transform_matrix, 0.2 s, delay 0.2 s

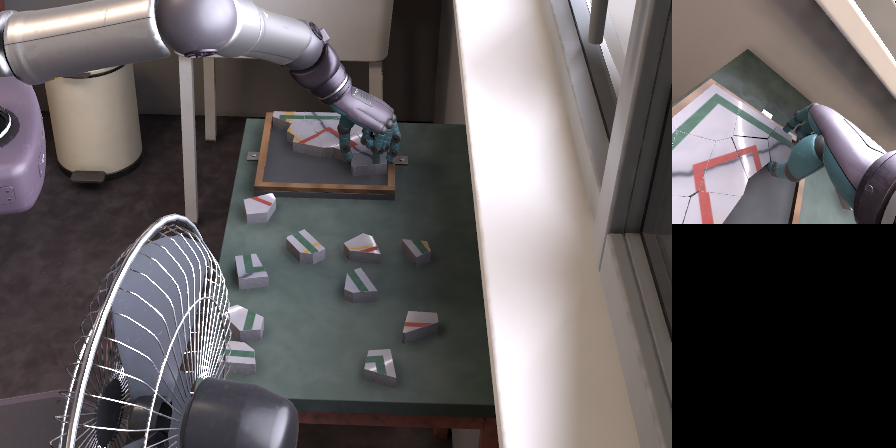R 663 89 37, 1 -1 -100, 96 -28 1, 35, tips 15 13 125, 15 80 125, 7 45 62, -10 42 56, -22 42 51. Base. Camera 235 -1382 1052, 20 77 -60, 97 -24 1
matrix: 0.284 0.959 0.006 0.663 0.959 -0.284 -0.013 0.089 -0.011 0.010 -1.000 0.037; gripper: 0.035; thumb: 0.015 0.013 0.125; index: 0.015 0.080 0.125; middle: 0.007 0.045 0.062; ring: -0.010 0.042 0.056; little: -0.022 0.042 0.051
base: 0.000 0.000 0.000

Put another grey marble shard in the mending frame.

matrix: 0.284 0.959 0.007 0.664 0.959 -0.284 -0.013 0.089 -0.011 0.010 -1.000 0.036; gripper: 0.023; thumb: 0.016 0.017 0.124; index: 0.015 0.075 0.125; ring: -0.011 0.042 0.056; little: -0.021 0.041 0.051
